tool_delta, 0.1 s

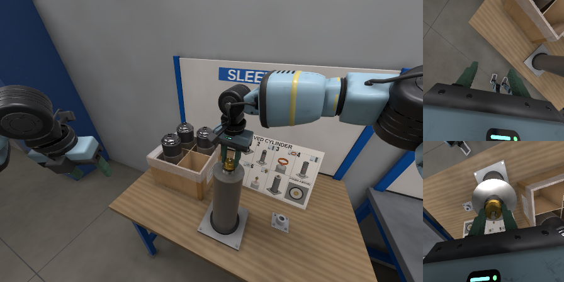R 62 346 384, 0 100 0, -86 0 51, 33. L -323 308 295, -3 97 26, 99 0 11, 66. Base. Camera 1443, 0 57 82, 100 0 0

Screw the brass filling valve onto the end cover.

R500499499500500556467 L500500500 B500500500
